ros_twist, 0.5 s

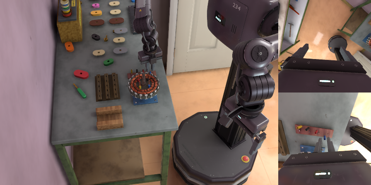R 301 -284 54, 0 0 -100, -98 20 0, 16. L 459 407 468, 0 0 -100, 0 -100 0, 110. Base. Camera 951 705 1269, -33 -56 -76, -85 53 -3

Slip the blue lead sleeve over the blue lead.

right_twist: {linear: {x: -0.001, y: 0.001, z: -0.033}, angular: {x: 0.00, y: 0.00, z: 0.00}}
right_gripper: {position: 0.016}
left_twist: {linear: {x: 0.000, y: 0.000, z: 0.000}, angular: {x: 0.00, y: 0.00, z: 0.00}}
left_gripper: {position: 0.110}
cmd_vel: {linear: {x: 0.000, y: 0.000}, angular: {z: 0.000}}
